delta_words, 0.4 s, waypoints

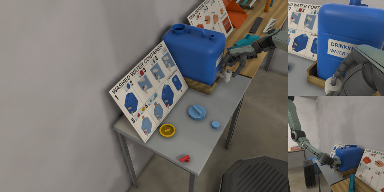R 363 837 954, -40 85 -35, -84 -17 52, 25, tips 20 25 149, 20 86 150, 8 52 89, -13 49 80. Camera 935, -7 71 70, 99 10 0

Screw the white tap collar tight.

R left 1 up 1 ccw 1 close 6t499503500i500494500m500500500r500500500
